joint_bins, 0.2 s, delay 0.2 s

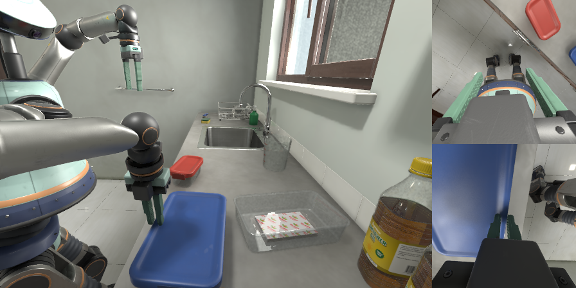R joints 78 130 -79 137 -77 77 -34, 194 -424 81, 13 12 -98, -65 76 1, 11. L joints 145 3 -105 72 -34 98 -114, 347 -25 352, 0 0 -100, 0 -100 0, 80. Torso joints 368. Camera 15 -791 404, 67 66 -33, 71 -71 3

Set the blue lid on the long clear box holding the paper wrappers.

117 101 149 107 124 137 167 3 128 128 128 128 128 128 128 255 128
